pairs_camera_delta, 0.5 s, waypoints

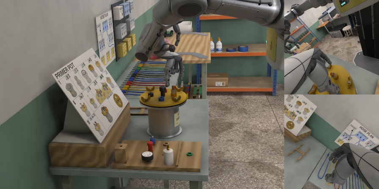R 146 -264 1861, 6 94 33, -99 0 17, 44, tips 14 20 134, 26 81 135, 7 81 136, -11 44 71. L 133 -58 1468, 9 94 33, -62 31 -72, 50, tips 11 -6 134, 17 -97 136, 7 -47 80, -11 -43 71. Base. Camera 687, -6 -94 -34

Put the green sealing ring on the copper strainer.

R: position x=+0 y=+0 z=+0 rotation rx=+0.1 ry=+0.0 rz=+0.0 grip=+1 thumb thumb_x=+0 thumb_y=+0 thumb_z=+0 index index_x=+0 index_y=+0 index_z=+0 middle middle_x=+0 middle_y=+0 middle_z=+0 ring ring_x=+0 ring_y=+0 ring_z=+0 | L: position x=+9 y=+36 z=-45 rotation rx=+0.0 ry=-1.7 rz=-0.5 grip=-29 thumb thumb_x=+4 thumb_y=-19 thumb_z=-12 index index_x=+1 index_y=+21 index_z=-12 middle middle_x=+0 middle_y=+0 middle_z=+0 ring ring_x=+0 ring_y=+0 ring_z=-1 | base forward=+0 left=+0 turn_left=+0.0
